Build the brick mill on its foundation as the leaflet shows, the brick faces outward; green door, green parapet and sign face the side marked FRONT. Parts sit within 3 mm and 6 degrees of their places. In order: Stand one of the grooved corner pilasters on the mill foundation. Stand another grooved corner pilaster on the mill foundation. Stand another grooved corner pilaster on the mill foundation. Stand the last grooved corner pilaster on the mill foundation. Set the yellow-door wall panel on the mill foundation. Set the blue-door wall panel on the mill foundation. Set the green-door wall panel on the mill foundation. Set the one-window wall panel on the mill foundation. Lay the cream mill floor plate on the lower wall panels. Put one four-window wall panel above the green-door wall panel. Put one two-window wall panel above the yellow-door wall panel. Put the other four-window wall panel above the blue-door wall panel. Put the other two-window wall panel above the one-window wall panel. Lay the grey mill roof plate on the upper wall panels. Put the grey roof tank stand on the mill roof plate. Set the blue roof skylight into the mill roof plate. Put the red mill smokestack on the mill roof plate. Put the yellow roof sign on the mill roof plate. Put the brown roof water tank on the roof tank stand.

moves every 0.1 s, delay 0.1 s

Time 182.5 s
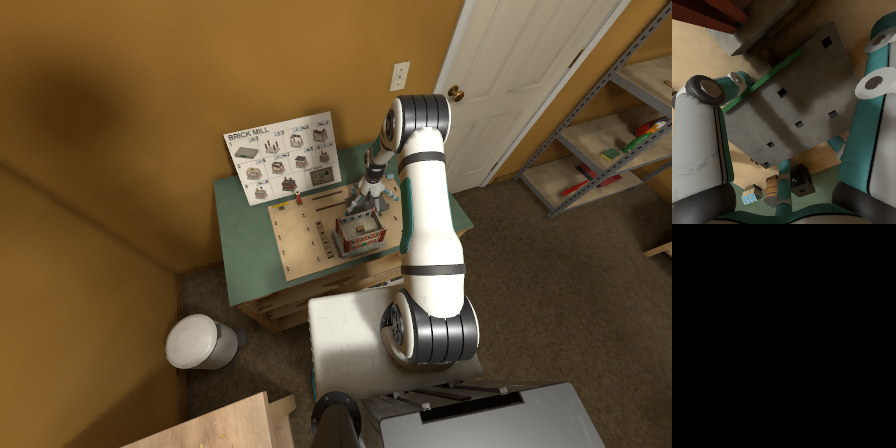C560 R535727409500600500463500593122t500431647i612464629m541557647r461555647l387463629e540582349

Rt500507500i497501503m494492500r504494500l504501503
Rt500514500i494502505m491488500r507489500l506502505
Rt500516499i494502505m491487500r509487500l506502505
Rt500517499i494502505m490486500r509485500l506502505
Ri494502505r508485499l506502505
Ri494502505l506502504
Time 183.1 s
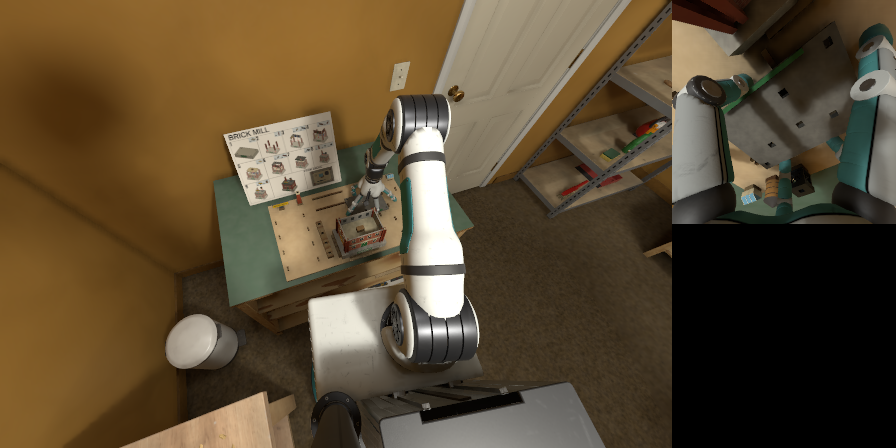C560 R535727409500600500463500593117t500434647i605466636m539555647r463554647l396466636e540582348

Ri494502504l506502504
Ri494502504r507485499l506502504
Ri495502503r506485499l507502504
R501495498i495502503l507502504
R501490498r506484499l507502504
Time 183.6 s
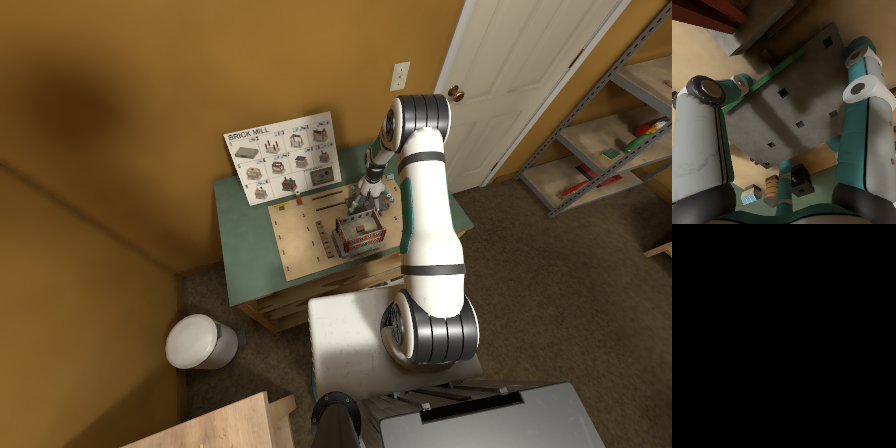C560 R535726409500600500463500593117t500433647i598469641m539554647r462554647l405469642e540582348

R501482498t500517499i495501503l505502503
R501475498m494487499l504502502
R500466497
R499460494
R498455492
